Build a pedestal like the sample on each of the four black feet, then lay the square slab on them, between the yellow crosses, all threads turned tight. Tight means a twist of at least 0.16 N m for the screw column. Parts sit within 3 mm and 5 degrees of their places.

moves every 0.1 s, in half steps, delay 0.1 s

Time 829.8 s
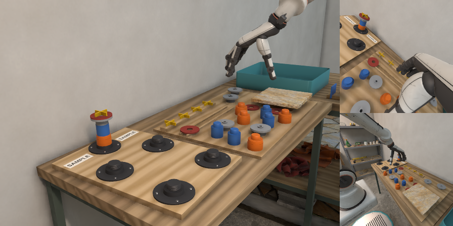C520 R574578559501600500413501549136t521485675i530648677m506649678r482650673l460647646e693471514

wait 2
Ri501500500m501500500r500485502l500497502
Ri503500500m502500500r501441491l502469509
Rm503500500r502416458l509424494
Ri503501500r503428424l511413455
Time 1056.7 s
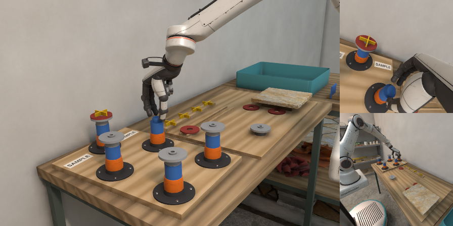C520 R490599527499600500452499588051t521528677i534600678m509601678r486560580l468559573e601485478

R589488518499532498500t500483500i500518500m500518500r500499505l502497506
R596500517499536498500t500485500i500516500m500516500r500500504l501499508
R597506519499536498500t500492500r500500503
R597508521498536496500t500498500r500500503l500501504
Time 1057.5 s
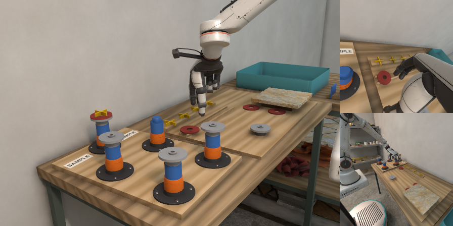C520 R529599534498600499499501600095t521508677i534625678m509625678r486557592l470555585e618476476

R597510519501536497500
R595510520498536496500
R594510518498536496500
R596512517501536497500
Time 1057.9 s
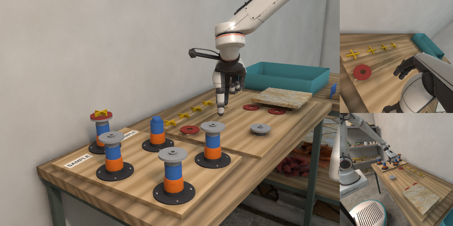C520 R549601538498600500526501597095t521508677i534625678m509625678r486557594l470555585e625474476

R597514519501536497500
R594518518498536496500
R591524517498536496500
R583538515499536498500
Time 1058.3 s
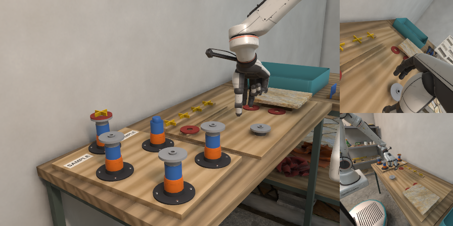C520 R570604542498600500551501586095t521508677i534625678m509625678r486557594l470555585e630473477

R570548515501532497500
R547550510500520496500
R524544504
R509524500
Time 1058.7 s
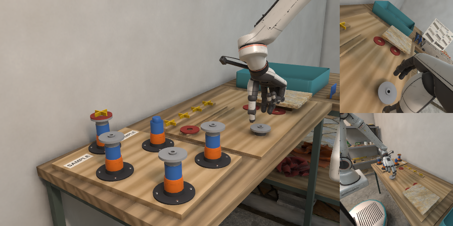C520 R582614544499600499566501575095t521508677i534625678m509625678r486557594l470555585e625475481

hold
hold
hold
hold
hold
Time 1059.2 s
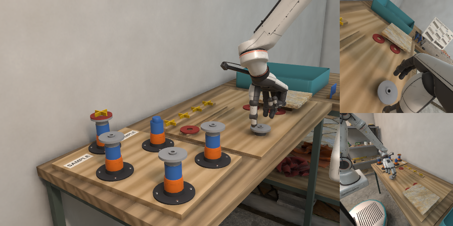C520 R583616544500600500566500575095t521508677i534625678m509625678r486557594l470555585e625475481

R500500500
hold
R500500500
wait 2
R501524502t500504500i500496500m500495500
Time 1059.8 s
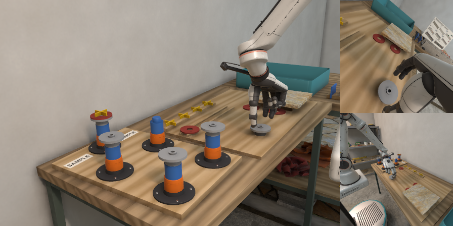C520 R583616544500600500566500575095t521508677i534625678m509625678r486557594l470555585e624475481

R500548504501500502500
R500546504t500504500m500495500
R501528502t500504500i500496500m500495500
R502512499i500496500m500495500
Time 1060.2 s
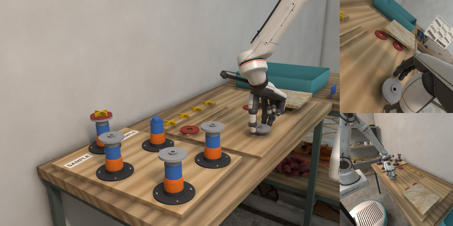C520 R582625545499600500566501575085t521513677i534620678m509619678r486557594l470555585e618478485

Rt500504500i500496500m500495500
Rt500504500i500495500m500495500
Rt500504500i500495500m500495500
Rt500504500i500495500m500495500
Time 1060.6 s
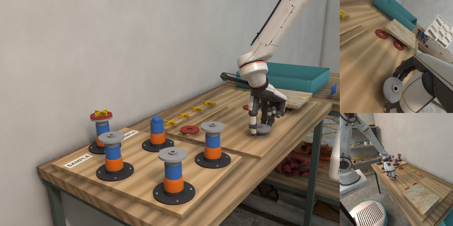C520 R582626545499600500566501575074t521517677i534614678m509612678r486557594l470555585e618478485

Rt500504500i500495500m500494500
Rt500504500i500494500m500494500
Rt500504500i500494500m500499500
Rt500501500i500499500m500499500
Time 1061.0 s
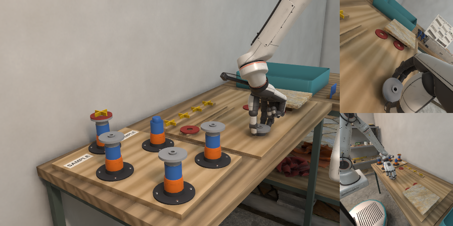C520 R582626545499600500566501575067t521519677i534609679m509608678r486557594l470555585e618478485

Rt500506499i499499499m500498499r500500498l500501498
Rt501508499i499497499m500496499r500500496l501500496
Rr500500496l501501496
Rt501508500i500495500m500495499r500500496l501501496
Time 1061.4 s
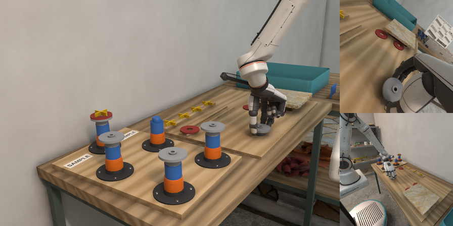C520 R582626545499600500566501575067t521521677i534610678m509608678r486557590l470555581e618478485

Rr500500496l501501496
R502494499r500500496
R502474499t500508499r500501496l500501497
R497452499r500501496l500501497
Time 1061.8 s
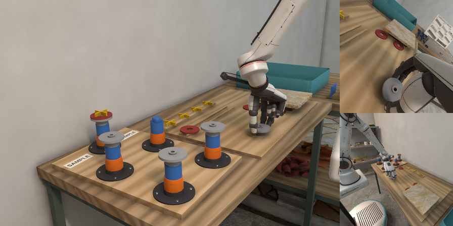C520 R582624545499600500566500575066t522520677i534609678m509607678r486557586l470557577e619477484

R485434496500496500500
R467428492502490499500r499501496l500501497
R440434487500482500500
R418444483499476498500
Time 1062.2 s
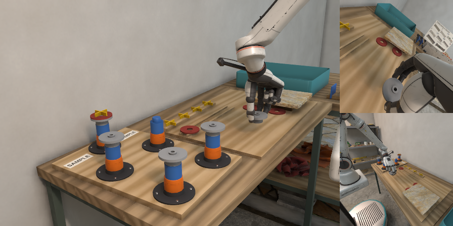C520 R575609544499600501560500580066t521520677i534609678m509607678r486558581l470558574e626474478

R403458481499474498500r500502498l500501499
R400468478500474500500
R400474478499474503500
R397474477499472503500
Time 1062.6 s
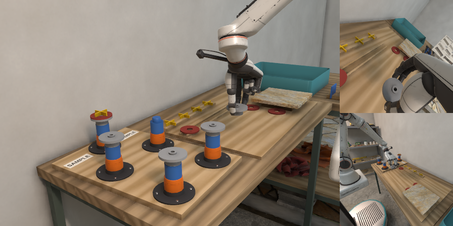C520 R553601539500600501544499590066t521520677i534609678m509607678r486560580l469559573e621476477

R398476479498472501500
R398476479499472503500
R400478478499474503500
R400476478499474503500
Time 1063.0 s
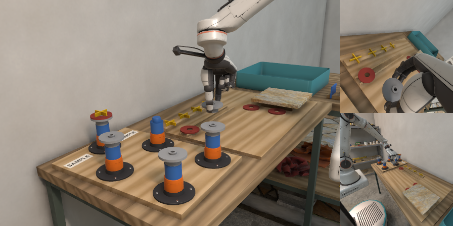C520 R530596534501600500524500597066t521520677i534609678m509607678r486560580l469559573e612479477

R399476481499474503500
R401476480500474504500
R400478478500474504500
R398482479501472502500
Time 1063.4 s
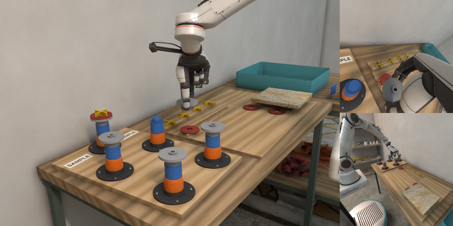C520 R508591530501600500505500600066t521520677i534609678m509607678r486560580l469559573e603484476

R403492481501474502500
R413504483500478504500
R438518488500486504500
R464528495
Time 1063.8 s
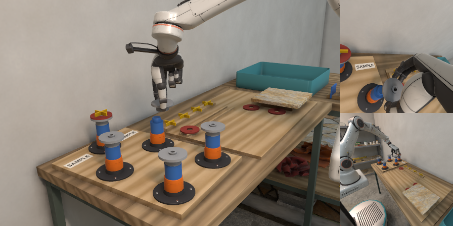C520 R489592526501600501489500599066t521520677i534609678m509607678r486560580l469559573e592491476

R486520498
R498506501
hold
hold
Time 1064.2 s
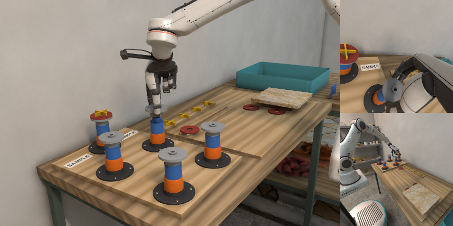C520 R486595526500600501489499599066t521520677i534609678m509607678r486560580l469559573e591493476

hold
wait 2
R505498502
hold
hold
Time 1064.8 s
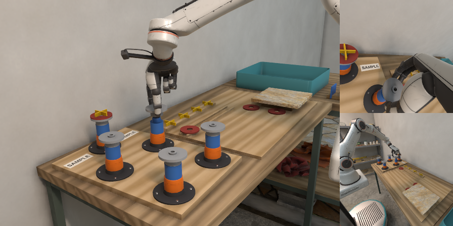C520 R487595526500600501489499599066t521520677i534609678m509607678r486560580l469559573e591493476

hold
R501500502
R499504503
R497506504
R499506503
R501506502
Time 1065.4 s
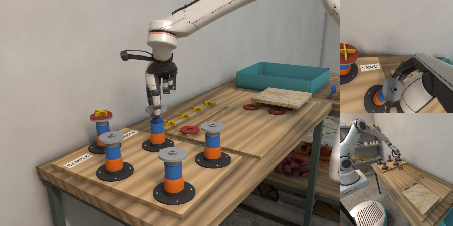C520 R486597526500600501489499599066t521520677i534609678m509607678r486560580l469559573e590494477

R503506501
R503508501
R503508501
R503508501
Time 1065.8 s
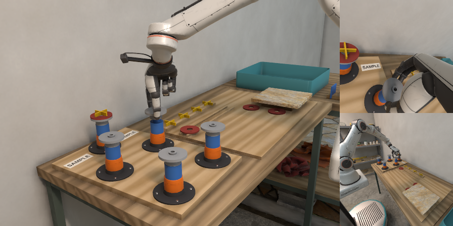C520 R486599526500600501489499599066t521520677i534609678m509607678r486560580l469559573e589495477

R504506500
R504506500
R503506501
R501508502
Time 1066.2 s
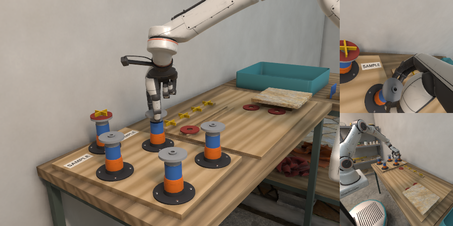C520 R486601526500600501489499599066t521520677i534609678m509607678r486560580l469559573e589495477

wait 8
Rt501504500i500498500m500498500
Rt499500500i500499500m500499500
R503496501t500499500i500501500m500501500
R502492499t500498500i500502500m500502500
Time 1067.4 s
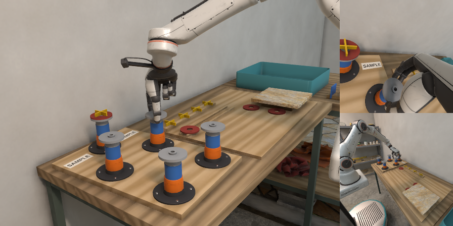C520 R486602526500600500489500599068t521519677i534609678m509608678r486560580l469559573e588495477

R504474498t500498500i500503500m500503500
R506454504498498501500t500497500i500503500m500503500
R520446517498496501500t500493500i500509500m500510500r500500504l501498503
R537456535500494500500t500490500i500512500m500513500r500498505l501496505
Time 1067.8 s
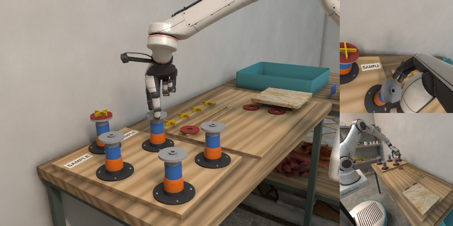C520 R486595527499600500488500599074t521517677i534612678m509611678r486560580l469559573e592492477

R553488552500490500500t500493500r500496506l501497508
R564520562500484500500t501497500r500498508l500499505
R568542565500482500500l500500503
R566548561500482500500r500501505l501500502
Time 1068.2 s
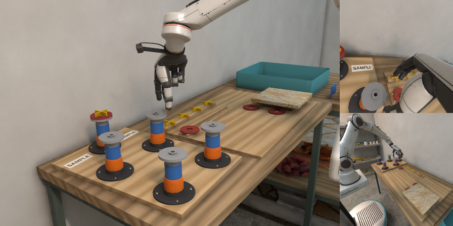C520 R498595538500600500478500598093t521509677i534623678m509623678r486557589l469556580e601486481

R563554560500484500500r500500503l501500502
R561556559501484502500r500500503l501500503
R554558551501484502500
R547560541502486499500l500500502
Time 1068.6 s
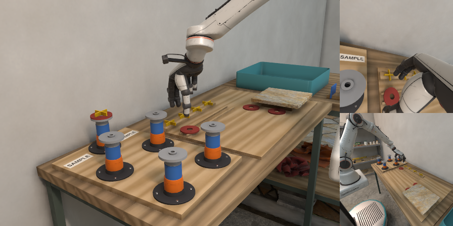C520 R511607551500600499465501594093t522509677i534624678m509623678r486557593l470556583e606484487

R532554529502492499500
R517544516
R507522505
hold
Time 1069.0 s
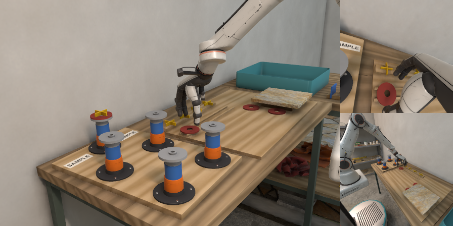C520 R517618556500600499460501592093t522509677i534624678m509623678r486557594l470556584e604487491

hold
hold
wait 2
R500498500
hold
